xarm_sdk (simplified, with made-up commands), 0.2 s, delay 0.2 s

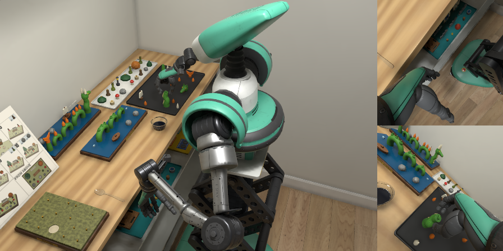R 422 -308 87, 5 1 -100, 98 17 5, 32, tips 15 23 124, 23 70 126, 6 70 125, -10 40 66, -21 39 60. L 181 268 -28, -61 10 -78, -74 26 61, 96, tips 15 12 123, 21 -106 124, 4 -106 125, -13 -107 122, -28 -104 102. Base. Camera -190 1032 1035, 27 -74 -62, -94 -35 1
right.set_servo_cartesian([422.2, -307.8, 86.5, 177.3, 0.0, 99.7])
right.set_gripper_position(285)
right.move_thumb(14.6, 23.2, 124.2)
right.move_index(23.4, 70.2, 125.6)
right.move_middle(5.9, 70.5, 125.2)
right.move_ring(-10.0, 40.3, 65.7)
right.move_little(-21.1, 38.8, 59.5)
left.set_servo_cartesian([180.6, 268.0, -27.8, 142.0, -5.1, -105.6])
left.set_gripper_position(850)
left.move_thumb(15.0, 12.0, 123.1)
left.move_index(21.1, -105.7, 124.2)
left.move_middle(4.0, -106.2, 125.3)
left.move_ring(-12.6, -106.9, 121.5)
left.move_little(-28.1, -104.4, 102.2)
base.move(0.0, 0.0, 0.0)

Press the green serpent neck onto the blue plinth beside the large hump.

right.set_servo_cartesian([422.3, -307.9, 77.2, 176.9, 0.3, 99.2])
right.move_thumb(14.7, 23.0, 124.2)
right.move_index(23.4, 70.3, 125.5)
right.move_ring(-10.0, 40.3, 65.8)
right.move_little(-21.1, 38.9, 59.0)
left.set_servo_cartesian([180.6, 268.1, -27.7, 142.0, -5.1, -105.6])
base.move(0.0, 0.2, 0.0)
